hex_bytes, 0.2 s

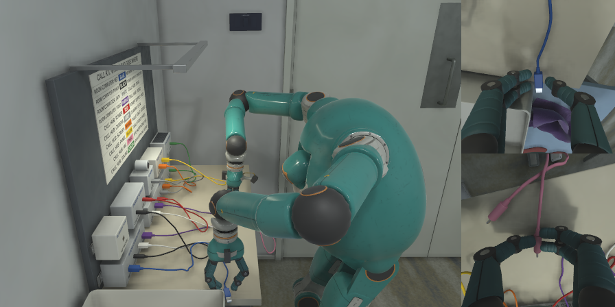R 3 666 1131, -5 100 0, -16 0 -99, 4, tips 0 -11 128, 12 9 130, -12 9 130. L -18 655 707, 0 100 -3, 99 1 12, 21, tips 0 20 146, 12 -18 146, -12 -19 147. Base. Camera 682, 0 38 93, 100 1 0

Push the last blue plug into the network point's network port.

7017EE7D8800800800FFF8008008008008008008008008007EA80986F7FF8027E5D3F800800800800800800800800800800800800
